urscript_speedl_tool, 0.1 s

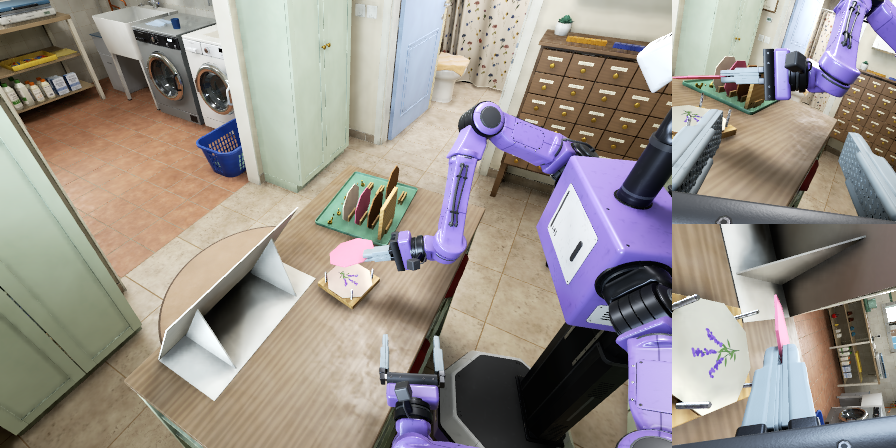R 84 732 680, -93 34 16, -30 -93 24, 2. L 154 705 403, 11 -6 99, 98 -13 -12, 94. Base. Camera 868, 0 67 74, 100 1 0

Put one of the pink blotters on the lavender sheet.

speedl(in_tool([0.050, -0.060, 0.009, -0.20, -0.07, -0.08]), a=5) # right
rq_move(255) # right
speedl(in_tool([-0.001, 0.000, -0.003, 0.00, 0.00, 0.00]), a=5) # left
rq_move(0) # left
set_base([0.000, 0.000, 0.00])
